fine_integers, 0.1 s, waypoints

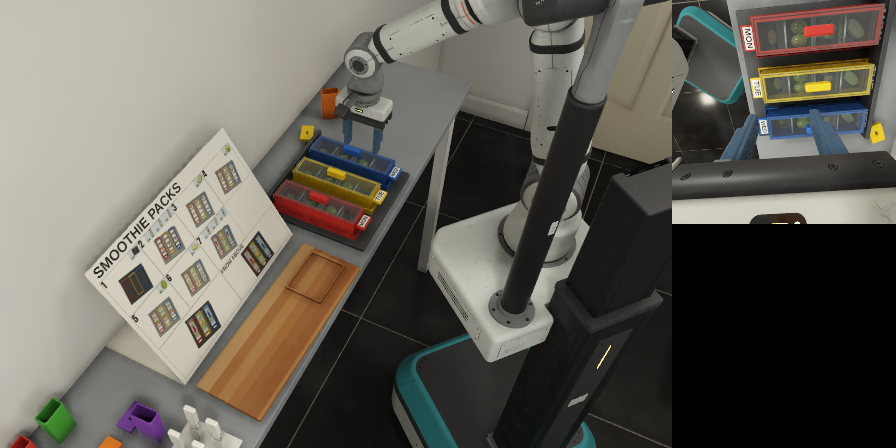R 358 281 1036, 0 1 -100, 76 65 0, 57. Base. Camera -616 748 2003, 61 -25 -75, -38 -92 0
35846,28107,103624,-13101,-28525,-70,5683,0,0,0

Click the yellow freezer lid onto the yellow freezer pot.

done
